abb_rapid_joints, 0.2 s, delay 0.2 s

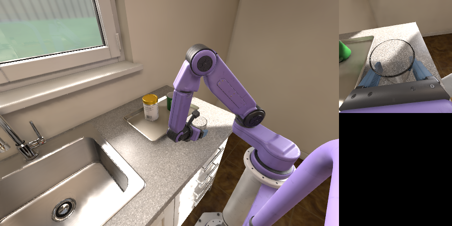R joints 15 -68 41 131 -39 66 -6, 310 -1 951, 8 -86 -50, -100 -10 1, 78. Camera 40 477 1441, 56 -58 -60, -72 -69 0
MoveAbsJ [14.9,-68.1,41.0,131.3,-39.5,65.7,-6.0], vmax, fine, tool0;
g_MoveTo 78.0;

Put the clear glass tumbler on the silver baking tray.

MoveAbsJ [14.6,-68.0,36.8,132.5,-38.9,67.8,-7.4], vmax, fine, tool0;
g_MoveTo 70.0;
